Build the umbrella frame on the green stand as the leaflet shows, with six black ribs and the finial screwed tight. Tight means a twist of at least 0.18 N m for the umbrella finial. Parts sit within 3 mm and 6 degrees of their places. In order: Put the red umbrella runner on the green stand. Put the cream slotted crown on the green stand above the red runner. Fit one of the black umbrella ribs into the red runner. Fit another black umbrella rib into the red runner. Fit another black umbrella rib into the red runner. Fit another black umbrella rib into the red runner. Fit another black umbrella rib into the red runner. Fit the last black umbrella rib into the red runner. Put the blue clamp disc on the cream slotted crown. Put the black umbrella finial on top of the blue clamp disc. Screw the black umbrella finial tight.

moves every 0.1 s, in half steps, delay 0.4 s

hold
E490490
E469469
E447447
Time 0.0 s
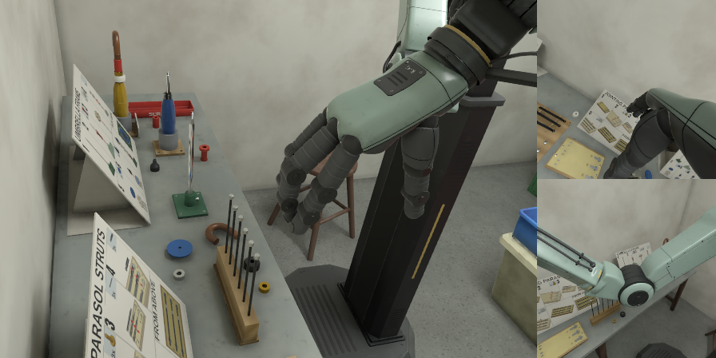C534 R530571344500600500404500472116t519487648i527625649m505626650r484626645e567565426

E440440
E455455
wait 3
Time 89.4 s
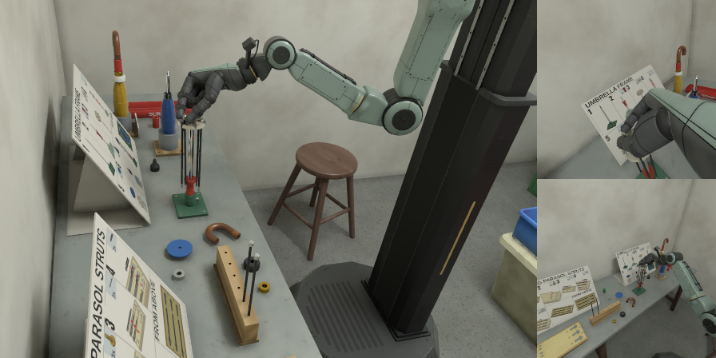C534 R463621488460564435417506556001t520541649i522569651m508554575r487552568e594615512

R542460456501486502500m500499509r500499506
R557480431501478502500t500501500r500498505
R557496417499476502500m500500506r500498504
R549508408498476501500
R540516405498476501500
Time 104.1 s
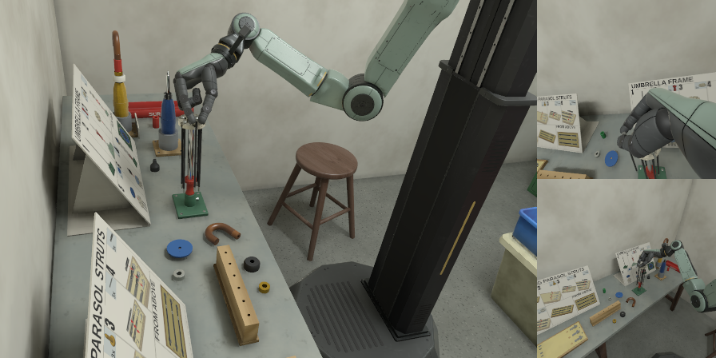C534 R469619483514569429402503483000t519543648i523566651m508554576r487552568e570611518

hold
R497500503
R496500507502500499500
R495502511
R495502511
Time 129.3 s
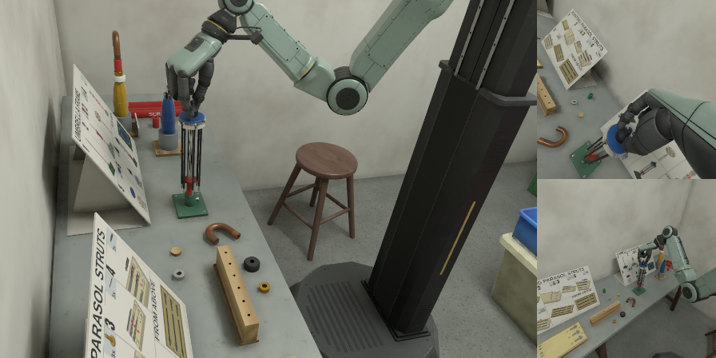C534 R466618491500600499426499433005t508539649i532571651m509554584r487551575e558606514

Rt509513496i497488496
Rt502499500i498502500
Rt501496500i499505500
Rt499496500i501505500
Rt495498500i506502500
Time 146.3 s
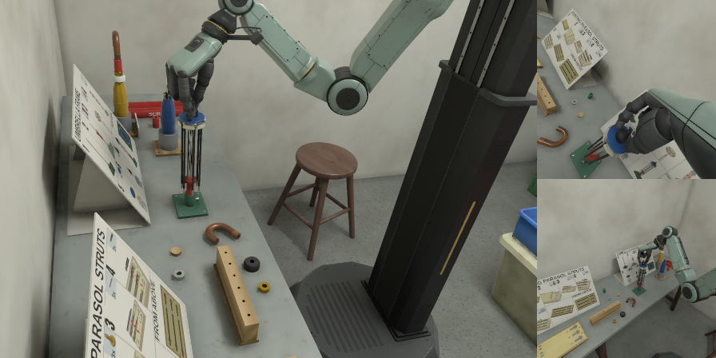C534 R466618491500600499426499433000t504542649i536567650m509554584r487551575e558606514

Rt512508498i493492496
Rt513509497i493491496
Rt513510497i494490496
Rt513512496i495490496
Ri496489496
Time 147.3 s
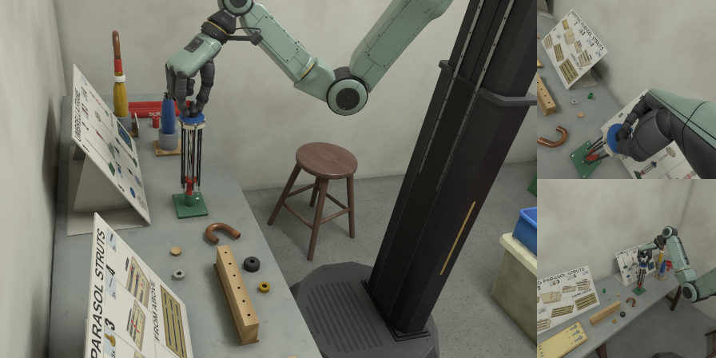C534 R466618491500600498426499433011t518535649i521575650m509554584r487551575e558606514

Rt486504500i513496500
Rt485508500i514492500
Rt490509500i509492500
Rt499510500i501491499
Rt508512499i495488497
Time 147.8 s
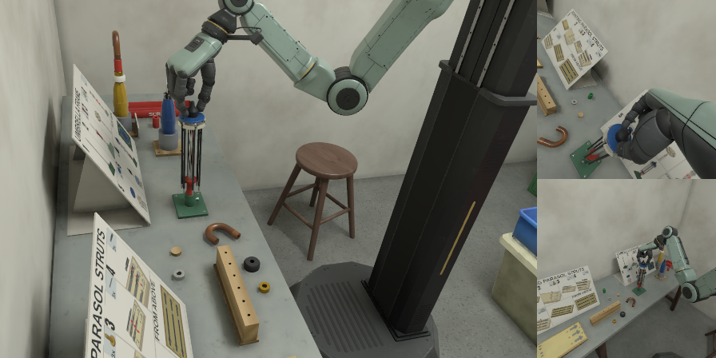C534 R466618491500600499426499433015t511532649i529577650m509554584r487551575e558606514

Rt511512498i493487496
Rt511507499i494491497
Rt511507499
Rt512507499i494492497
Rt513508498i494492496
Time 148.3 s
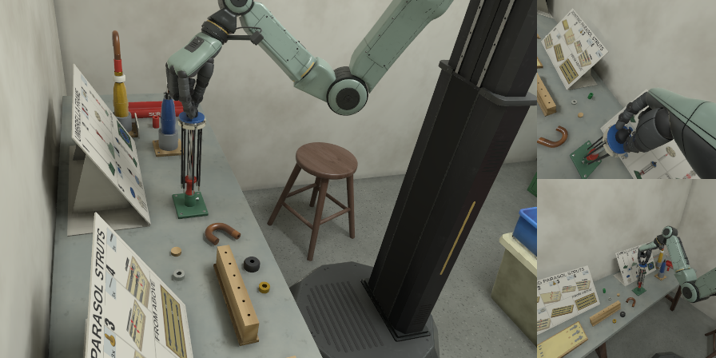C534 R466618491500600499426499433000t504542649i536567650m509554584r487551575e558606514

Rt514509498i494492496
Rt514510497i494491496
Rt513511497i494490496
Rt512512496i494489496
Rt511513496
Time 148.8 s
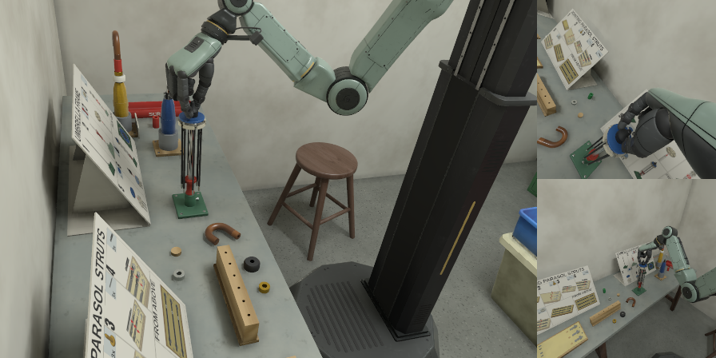C534 R466618491500600498426499433006t509538649i530571650m509554584r487551575e558606514

Rt504500500i497501500
Rt502497500i500504500
Rt500497500i501504500
Rt495498499i506502499
Rt488502500i512498500
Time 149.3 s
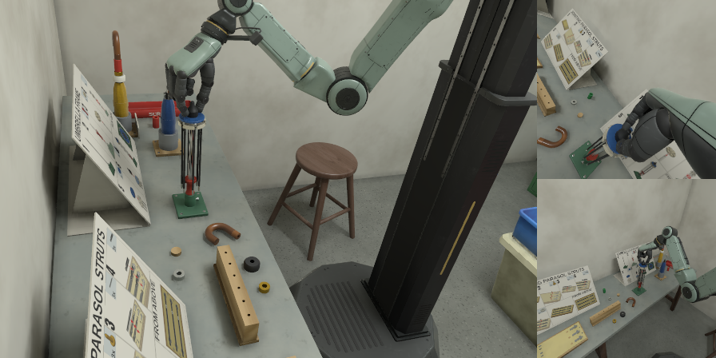C534 R465618491500600498426499433012t519534649i521575650m509554584r487551575e558606514

Rt484507500i515494500
Rt487509500i512492500
Rt495510499i504491499
Rt505511499i497489498
Rt510512499i493487497
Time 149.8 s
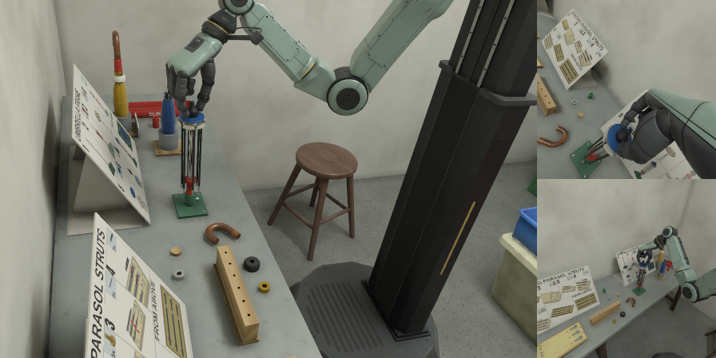C534 R466618491500600499426499433013t508533649i533576650m509554584r487551575e558606514

Rt512508500i494491498
Rt511507500
Rt512507499i495492496
Rt512508498i494492496
Rt513508498i493492496
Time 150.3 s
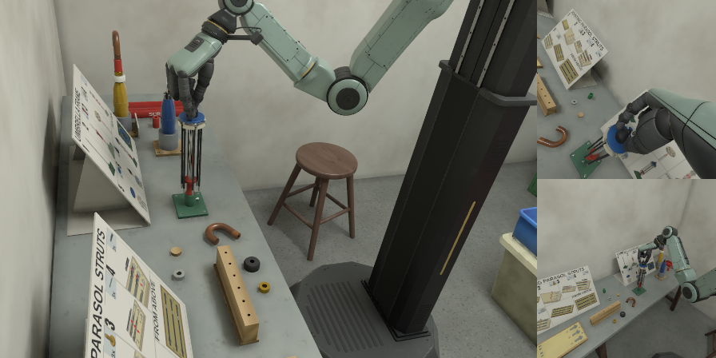C534 R466618491500600499426499433000t504542649i535567650m509554584r487551575e558606514

Rt513509497i493491496
Rt513510497i493490496
Rt512512497i494489496
Rt511513496i496489496
Rt505500499i497501499
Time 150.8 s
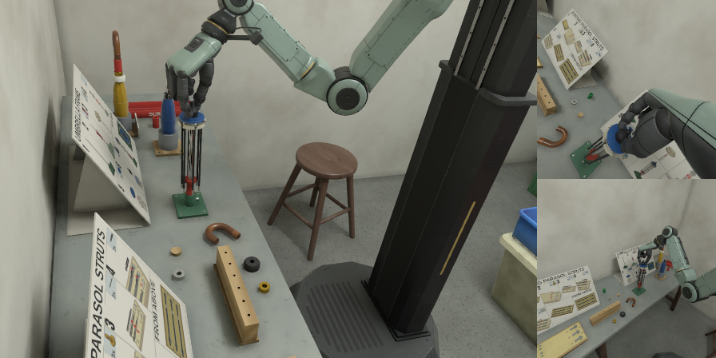C534 R466618491500600499426499433007t510537649i529572651m509554584r487551575e558606514

Rt502497499i499503499
Rt501496500i500505500
Rt497498500i503503500
Rt491501500i509500500
Rt485505500i514495500
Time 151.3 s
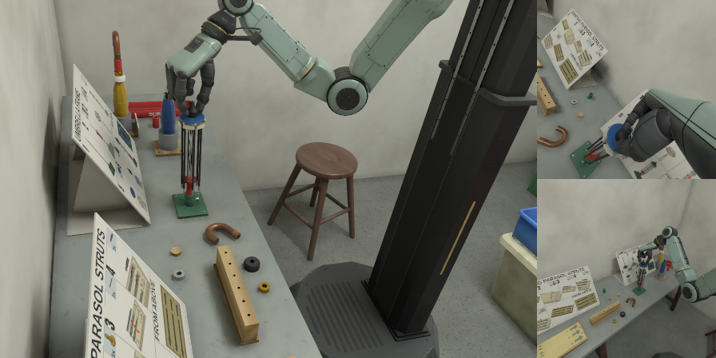C534 R466618491500600499426499433013t518533649i521576650m509554584r487551575e558606514

Rt485509500i514492500
Rt492509500i508491500
Rt502511500i500490499
Rt509512499i494488497
Rt510512498i493488496
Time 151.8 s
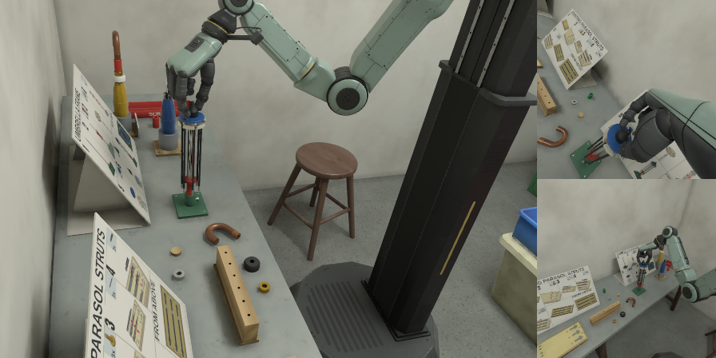C534 R466618491500600499426499433010t504535649i535574650m509554584r487551575e558606514

Rt511507499i494491497
Rt512507499i495492497
Ri494492497
Rt513508498i494492496
Rt513509498i493492496
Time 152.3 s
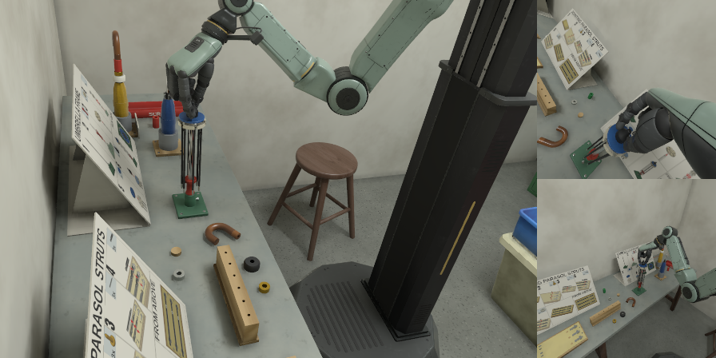C534 R466618491500600499426499433000t504542649i535568650m509554584r487551575e558606514

Rt514510497i494491496
Rt513511497i494490496
Rt512512496i496489496
Ri497488496
Rt503498500i497502500
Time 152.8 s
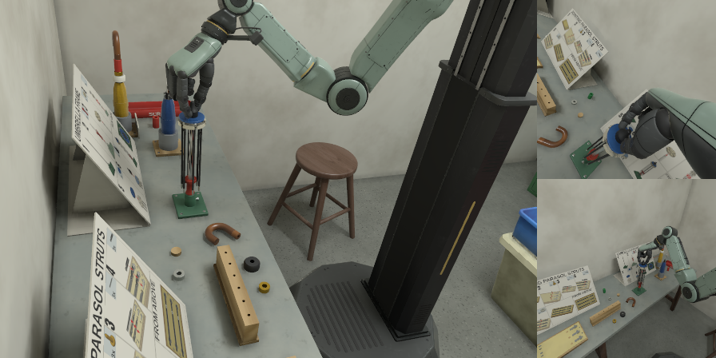C534 R466618491500600499426499433008t512537649i527573650m509554584r487551575e558606514

Rt502496500i499505500
Rt499496500i501505500
Rt494499500i507502500
Rt487503500i513497500
Rt484508500i515492500
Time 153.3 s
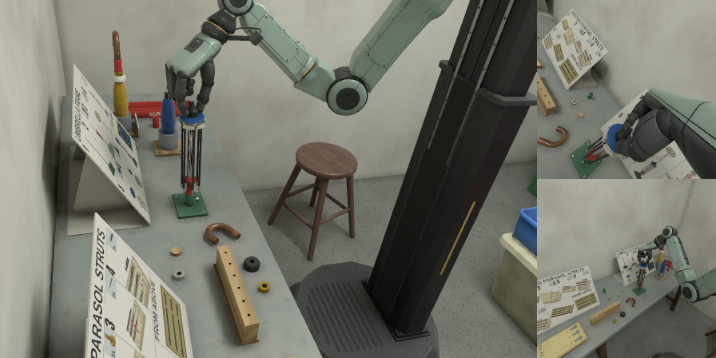C534 R466618491500600499426499433014t519533649i521577650m509554584r487551575e558606514

Rt489509499i511491499
Rt498510499i503491499
Rt506512499i495489498
Rt510512499i493488497
Rt511508500i494491497
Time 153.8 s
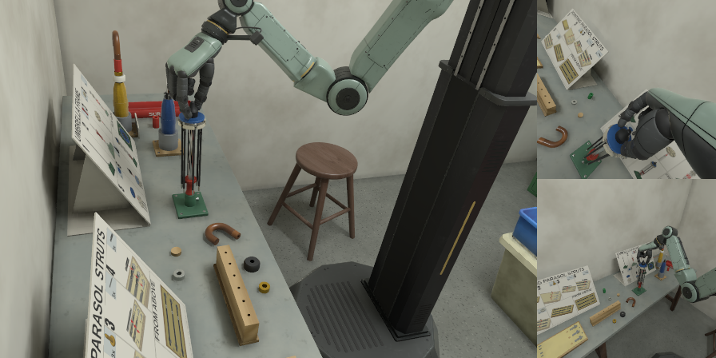C534 R466618491500600499426499433007t503537649i537572650m509554584r487551575e558606514

Rt511507500i495492497
Rt512507499i494492497
Rt513508498i494492496
Rt513509498i493491496
Rt513510497i493491496
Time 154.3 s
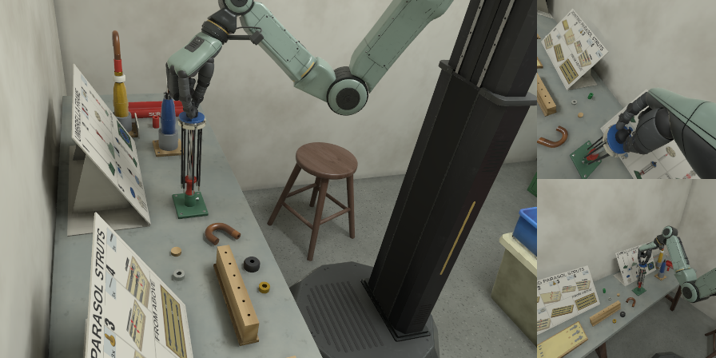C534 R466618491500600499426499433001t505541649i535568650m509554584r487551575e558606514

Rt513511497i493490496
Rt512513496
Rt510513496i497488496
Rt503500499i498501499
Rt501497499i499503499
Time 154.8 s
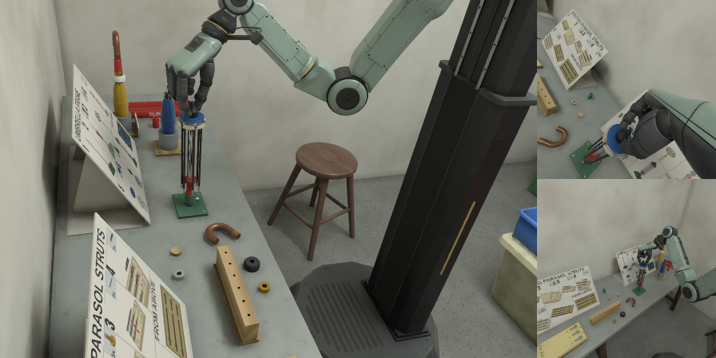C534 R466618491500600499426499433009t514536650i525574651m509554584r487551575e558606514

Rt500496500i501504500
Rt496498500i505502500
Rt489501500i510499500
Rt484506500i514494500
Rt486509500i513492500
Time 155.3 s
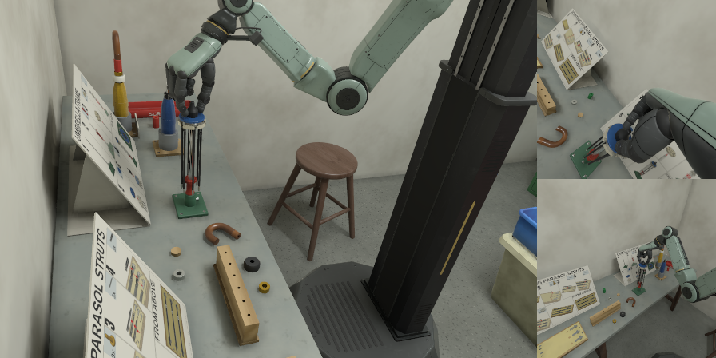C534 R466618491500600499426499433015t519532649i521578650m509554584r487551575e558606514

Rt494510500i506491500
Rt503511499i498490498
Rt509512499i493488497
Rt512508500
hold
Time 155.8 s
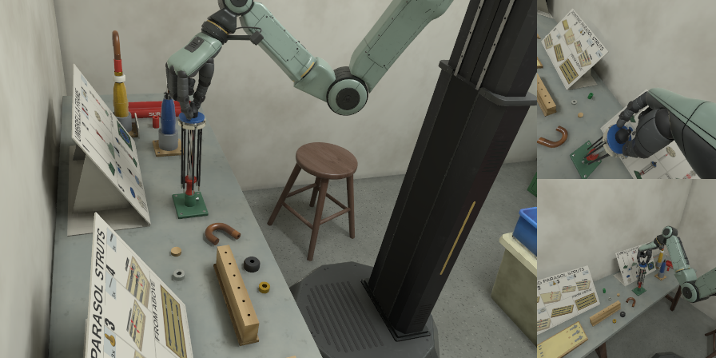C534 R466618491500600499426499433005t502539649i538571650m509554584r487551575e558606514

Rt512507499i495492497
Rt512508498i494492496
Rt513508498i493492496
Rt513509497i493491495
Rt513510497i493490496
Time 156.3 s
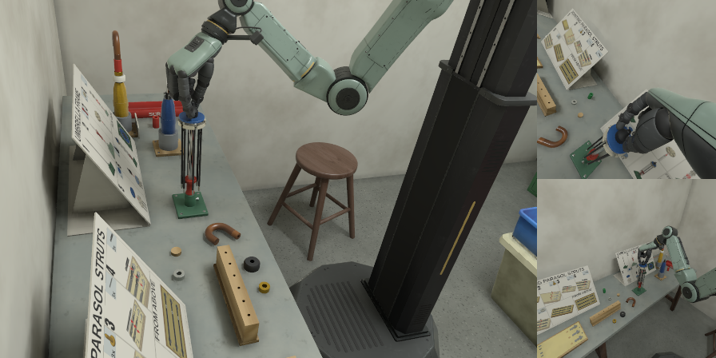C534 R466618491500600499426499433002t505541649i535569651m509554584r487551575e558606514

Rt512512496i494489496
Rt511513496
Rt505500500i497501500
Rt503498500i499503500
Rt502496500i500505500
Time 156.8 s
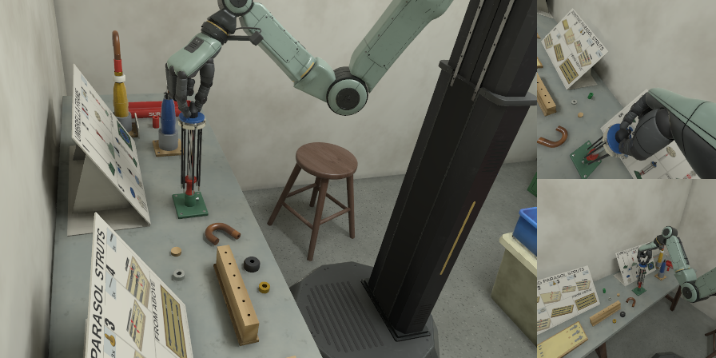C534 R466618491500600499426499433010t514535649i524574650m509554584r487551575e558606514

Rt499497499i502503499
Rt492500500i507500500
Rt486504500i513496500
Rt484508500i514492500
Rt490509500i509491500
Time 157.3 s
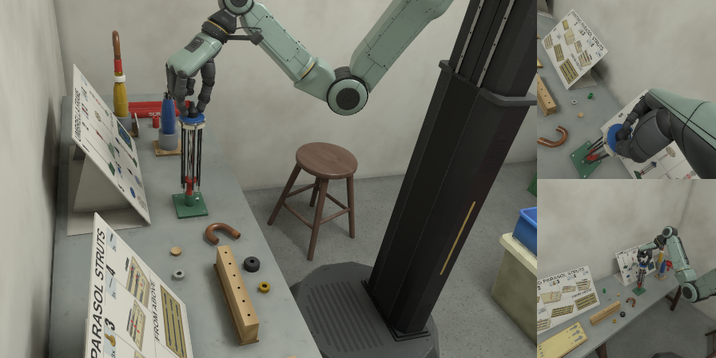C534 R466618491500600499426499433016t519531649i522578650m509554584r487551575e558606514

Rt499510500i501491499
Rt508512499i495489497
Rt511513498i493488496
Rt512507499i495491497
Ri495492497
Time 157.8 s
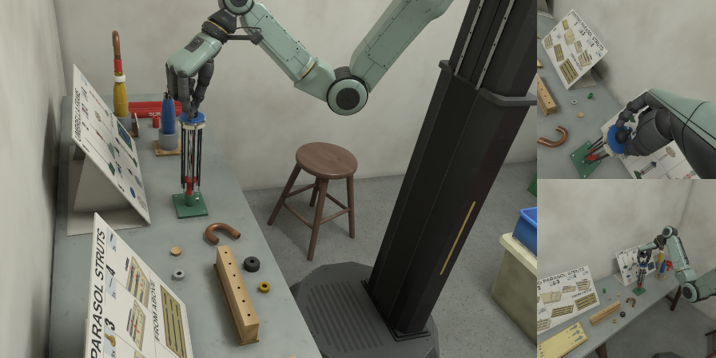C534 R466618491500600499426499433002t502540649i537569650m509554584r487551575e558606514

Rt512507499i494492497
Rt512508498i493492496
Rt513509498i493491496
Rt513510497i494491496
Rt513511497i495490496
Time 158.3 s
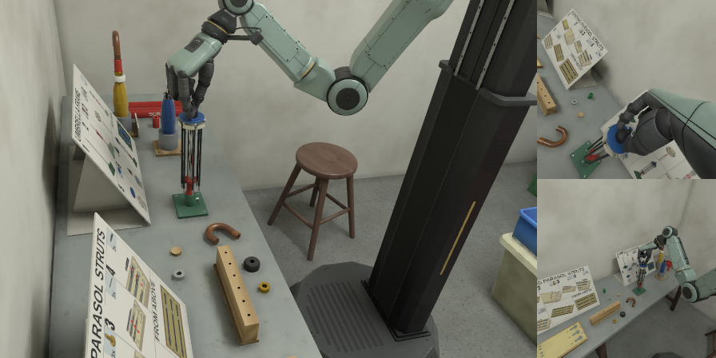C534 R466618491500600499426499433003t506540649i533569650m509554584r487551575e558606514

Rt512513496i496489496
Ri497488496
Rt504499500i497501500
Rt503496500i499504500
Rt501496500i501504500
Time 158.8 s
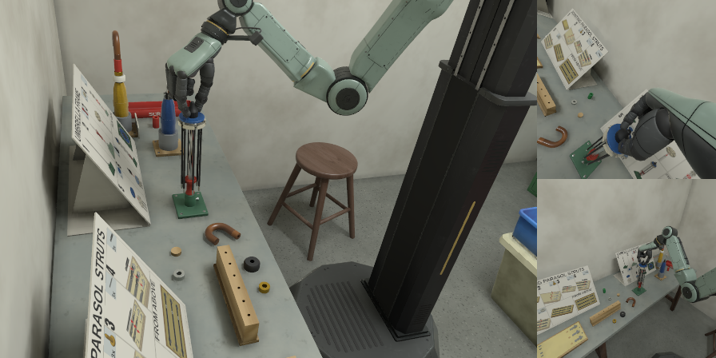C534 R466618491500600499426499433010t515535649i524574650m509554584r487551575e558606514

Rt495498499i505502499
Rt488503500i511498500
Rt484507500i514494500
Rt487509500i513492500
Rt496510499i505491499
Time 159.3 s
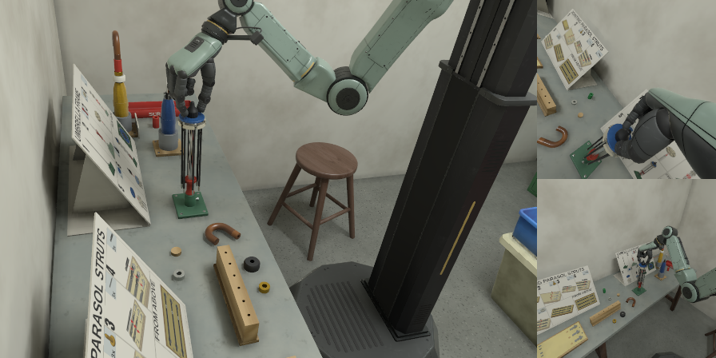C534 R466618491500600499426499433016t518531649i523578650m509554584r487551575e558606514

Rt505511499i497489498
Rt510512499i493487497
Rt512508500i494491498
Ri494492497
Rt512507499
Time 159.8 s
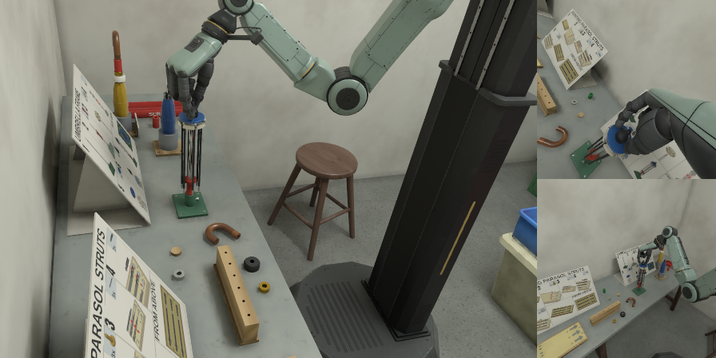C534 R466618491500600499426499433000t503542649i537568650m509554584r487551575e558606514

Rt512508498i494492496
Rt513509498i494491496
Rt513510497i493491496
Rt513511497i493490496
Rt512512496i494489495
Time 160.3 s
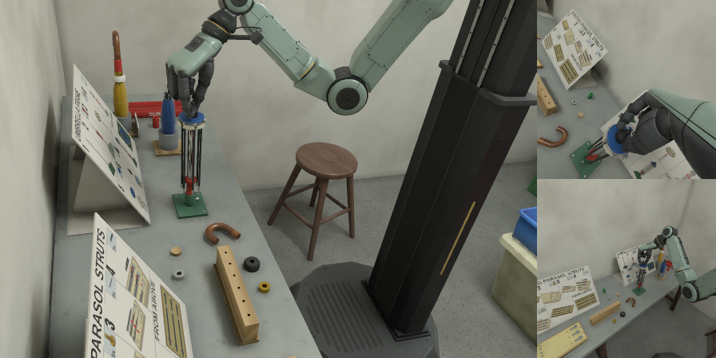C534 R466618491500600499426499433004t507539649i533570651m509554584r487551575e558606514

Rt510513496i496488496
Rt504500499i497500499
Rt502497500i499503500
Rt501496500i500504500
Rt497498500i503503500
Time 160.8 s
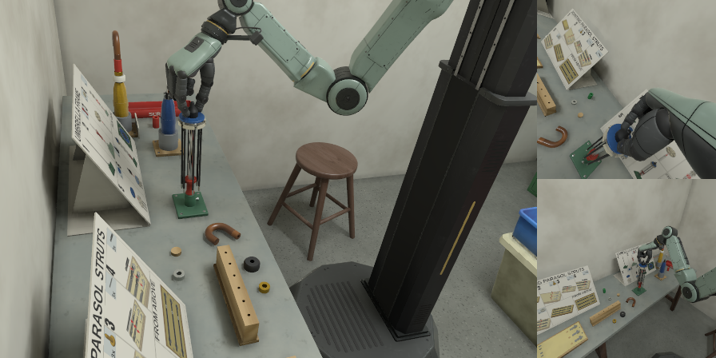C534 R466618491500600499426499433010t517535649i522575650m509554584r487551575e558606514

Rt490501500i509499500
Rt485505500i514495500
Rt485509500i514492500
Rt492509499i508492499
Rt502511499i500490498
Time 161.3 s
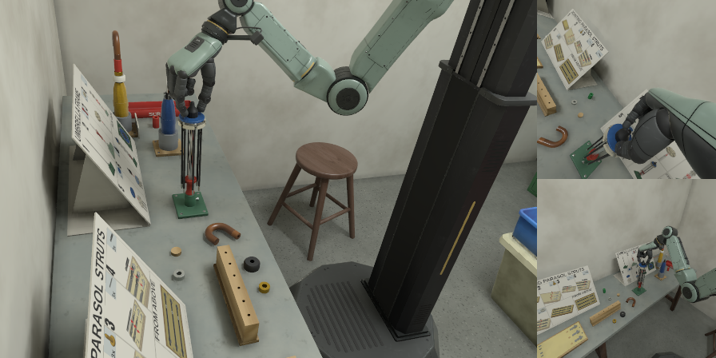C534 R466618491500600499426499433016t515531649i525579650m509554584r487551575e558606514

Rt509512499i494488497
Rt511511499i493488497
Rt511507500i494491498
Rt512507499i495492497
Rt513507499i494492496
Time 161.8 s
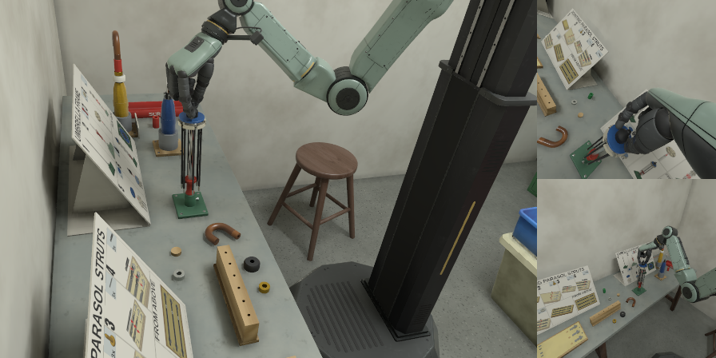C534 R466618491500600499426499433000t503542649i536568650m509554584r487551575e558606514

Rt513508498i493492496
Rt514509498i493491496
Rt514510497i494490496
Rt513512496i495489495
Ri495488496
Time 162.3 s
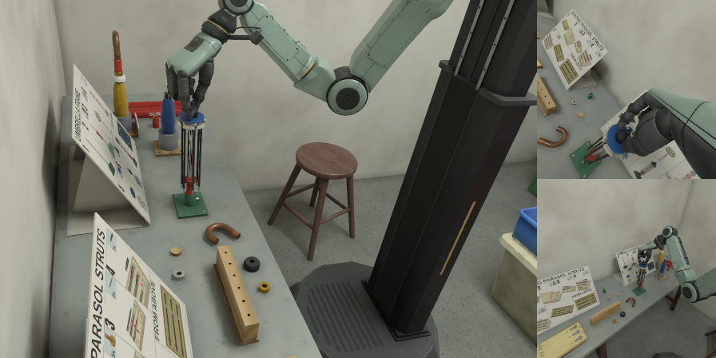C534 R466618491500600499426499433005t508538649i531571651m509554584r487551575e558606514

Rt509514496
Rt503499500i498502500
Rt501496500i500504500
Rt500496499i502504499
Rt494499500i507501500
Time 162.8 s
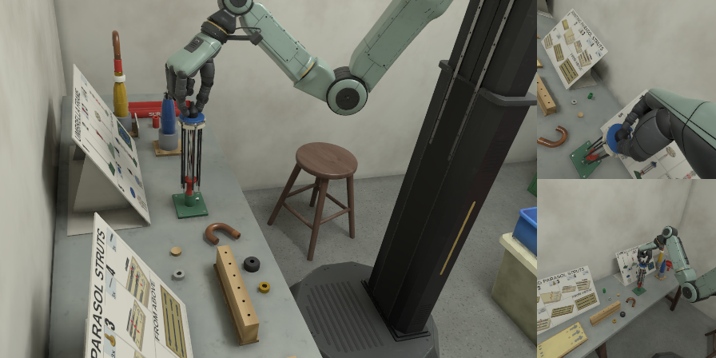C534 R466618491500600499426499433011t518535649i521575650m509554584r487551575e558606514

Rt487503500i512497500
Rt484508500i515493500
Rt489509500i511491500
Rt497510500i503491499
Rt506511499i495489497
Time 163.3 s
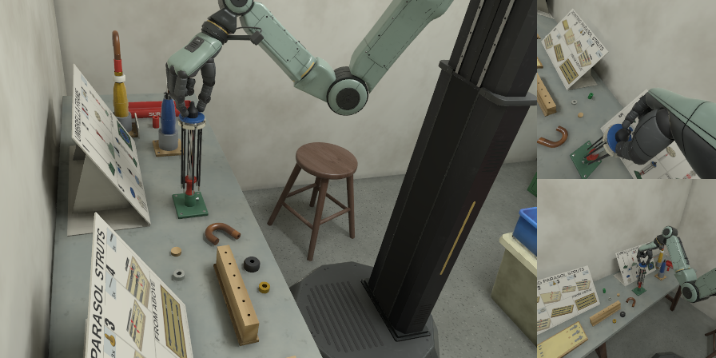C534 R466618491500600499426499433015t513532649i528578650m509554584r487551575e558606514

Rt510512498i492488496
Rt511508499i494491497
Rt511507499i495492497
Rt512507499i495492497
Rt512508498i494492496
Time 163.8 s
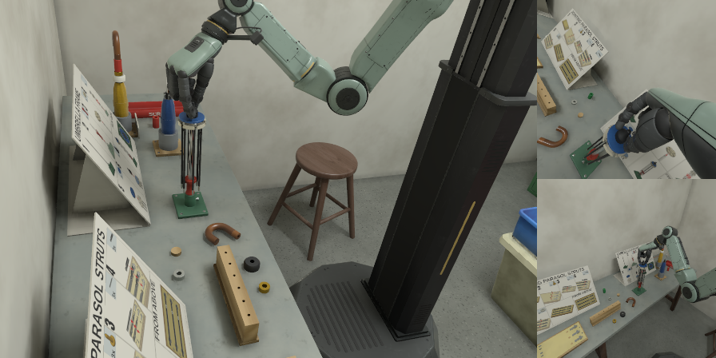C534 R466618491500600499426499433000t503542649i535568650m509554584r487551575e558606514

Rt513509498i494492496
Rt514510497i494491496
Rt513511497i494490496
Rt513512496i495489496
Ri497488496
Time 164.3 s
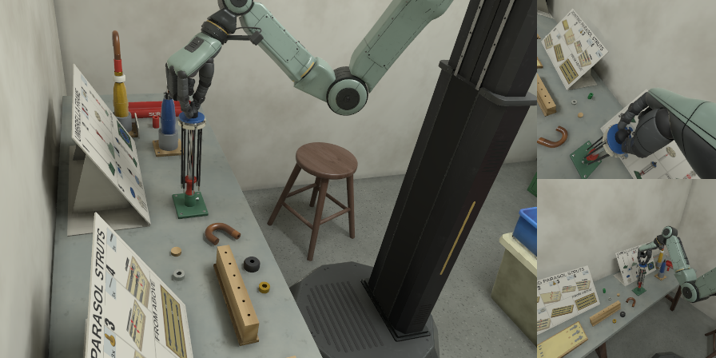C534 R466618491500600499426499433006t509538649i530572650m509554584r487551575e558606514

Rt504500500i497501500
Rt502497500i499504500
Rt500496500i500504500
Rt496498500i504502500
Rt489501500i510498500
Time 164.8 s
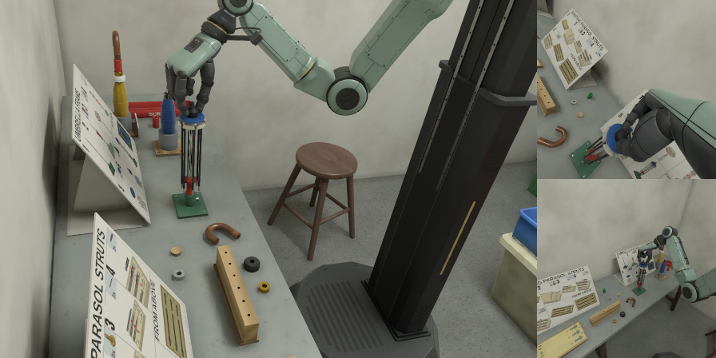C534 R465618491500600498426499433011t519534649i521575650m509554584r487551575e558606514

Rt485506500i515494500
Rt486509500i513492500
R500500500t494510499i506492499
Rt503511499i498490498
Rt510513499i494488497
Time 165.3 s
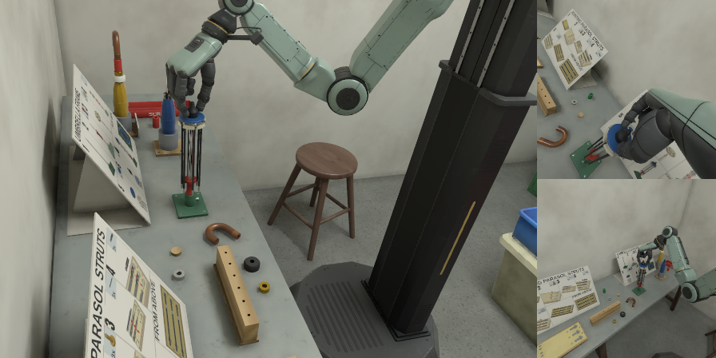C534 R466618491500600499426499433014t509533649i531576650m509554584r487551575e558606514

Rt512508500i494490498
hold
Rt511507499i494492497
Rt512508498i494492496
Rt513508497i493492495
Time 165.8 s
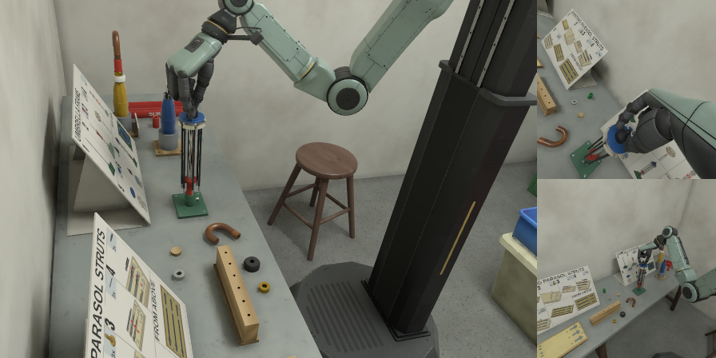C534 R466618491500600499426499433000t504542649i536568650m509554584r487551575e558606514

Rt513510497i493491495
Rt513511497i493490496
Rt512512497
Rt511513496i496488496
Rt505500499i497500499
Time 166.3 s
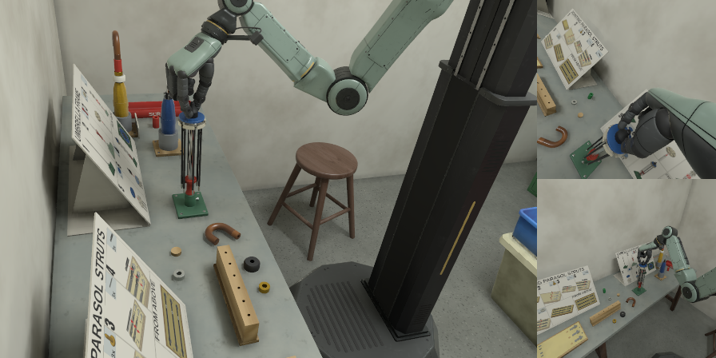C534 R466618491500600499426499433007t510537649i529572650m509554584r487551575e558606514

Rt503498499i498502499
Rt501496500i500504500
Rt498498500i502503500
Rt492500500i508500500
Rt486505500i513496500
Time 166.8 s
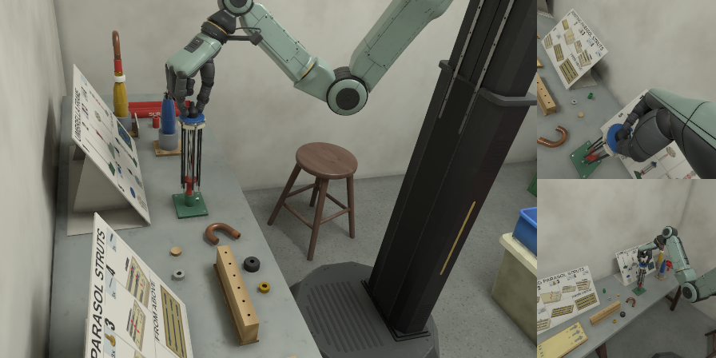C534 R466618491500600499426499433013t518533649i521576650m509554584r487551575e558606514

Rt485508500i515492500
Rt490509500i509492500
Rt499510500i501491499
Rt508512499i495489497
Rt511512498i493488496
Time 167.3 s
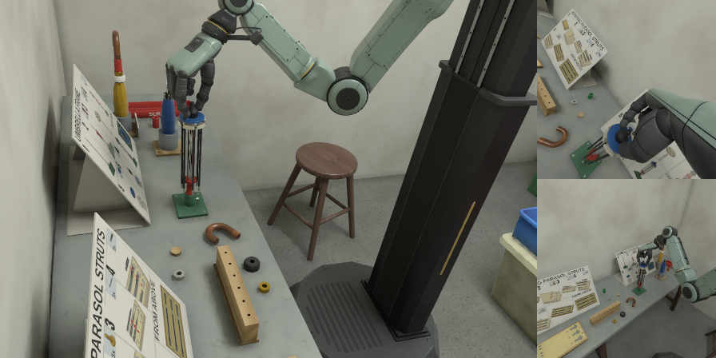C534 R466618491500600499426499433011t505535649i534575650m509554584r487551575e558606514

Rt512507499i495491497
Ri495492497
Rt512507499i494492497
Rt512508498i493492496
Rt513509498i493492496
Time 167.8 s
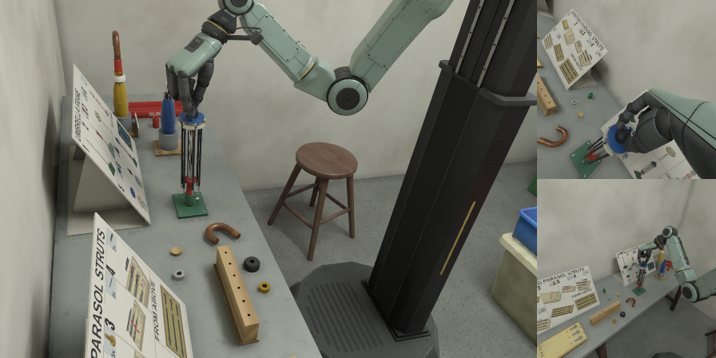C534 R466618491500600499426499433000t504542649i535568650m509554584r487551575e558606514

Rt514510497i494491496
Rt513511497i494490496
Rt512512496i495489496
Rt511513496
Rt504499500i498501500
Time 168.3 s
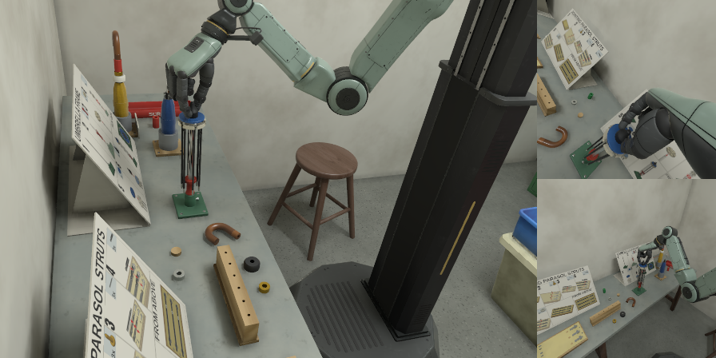C534 R466618491500600499426499433008t511537649i528573650m509554584r487551575e558606514

Rt502497500i499504500
Rt501497500i500504500
Rt496498500i506502500
Rt489502500i512498500
Rt485507500i515494500
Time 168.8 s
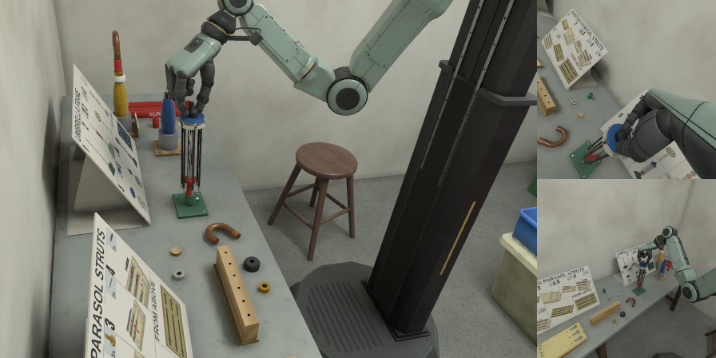C534 R466618491500600499426499433013t518533649i521577650m509554584r487551575e558606514

Rt487509500i512492500
Rt495510499i504491499
Rt505511499i497489498
Rt510512499i493487497
Rt512508500i494491498
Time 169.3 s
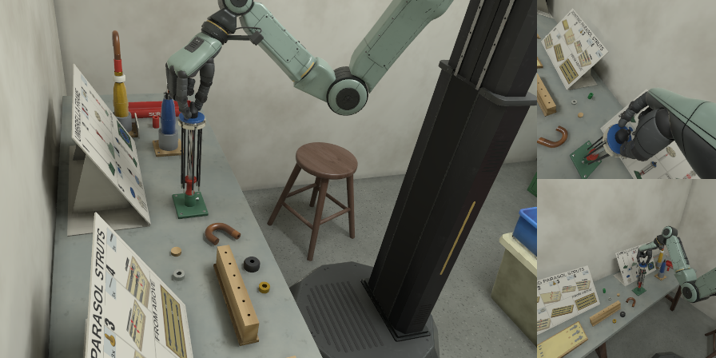C534 R466618491500600499426499433008t503536649i537573650m509554584r487551575e558606514

Rt511507500i494492497
Rt512507499
Rt513507498i494492496
Rt514508498i494492496
Rt514509497i493491495
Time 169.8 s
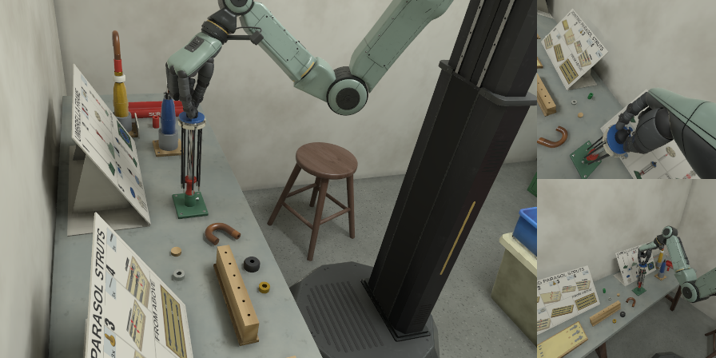C534 R466618491500600499426499433000t504541649i534568651m509554584r487551575e558606514

Rt514510497i493491496
Rt514511497i494490496
Rt513512497
Rt508500500i497501500
Rt506497500i498504500
